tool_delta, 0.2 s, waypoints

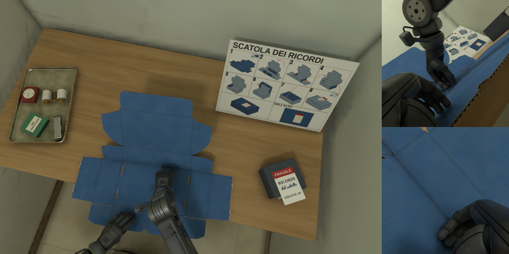R -113 973 131, -1 100 5, -7 -5 100, 26, tips 12 21 105, 18 59 105, 4 59 106, -10 60 102, -23 61 92. L -229 991 -14, 40 79 48, -50 62 -60, 44, tips 13 -11 104, 18 -67 105, 3 -67 105, -11 -68 102, -23 -70 92. Base. Camera 1769, -1 94 33, 100 1 0

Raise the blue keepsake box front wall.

R499499510500500500504t501497501i500500500m500500500r500500500l500500500 L496485493496501501501t500500500i500500500m500500500r500499500
